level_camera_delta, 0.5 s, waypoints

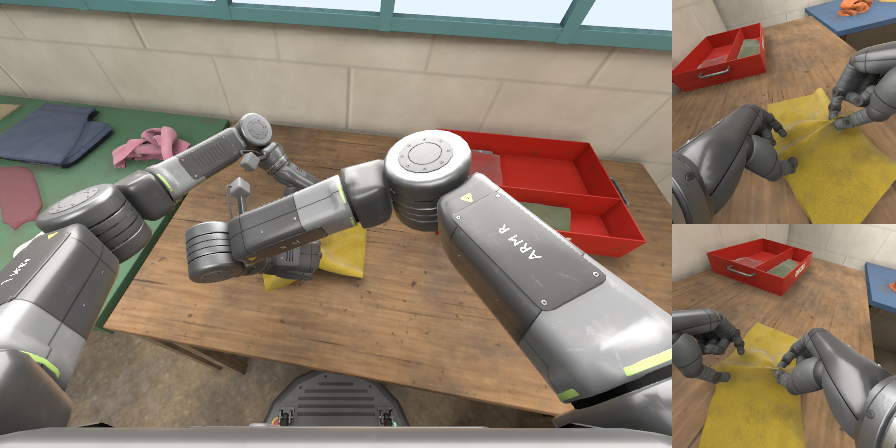R -63 508 293, 2 88 47, 100 1 -5, 0, tips 15 39 124, 17 54 124, 7 45 63, -10 43 56, -22 42 51. L -67 529 385, 1 90 -43, -100 0 -2, 23, tips 15 -20 124, 15 -73 125, 6 -43 74, -10 -40 66, -21 -39 60. Base. Head 0 52. Camera 1370, 0 82 58, 100 0 0

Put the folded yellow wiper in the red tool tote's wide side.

R500500500t502517492i503484493m500500501r500500500l501499500 L500520499500501500488t501489498i501510498m500500498r500500498l501500498 B500500500
